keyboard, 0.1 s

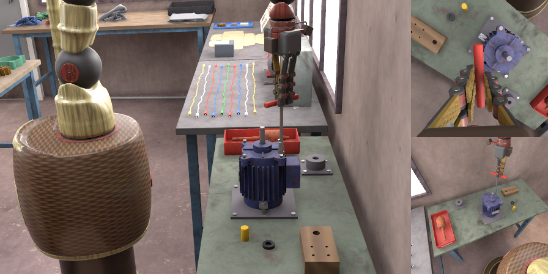R 178 447 1308, 0 100 0, -54 0 84, 13. Base. Camera 796, -2 39 92, 100 5 0

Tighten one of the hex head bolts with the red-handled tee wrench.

> s1 q12 x13
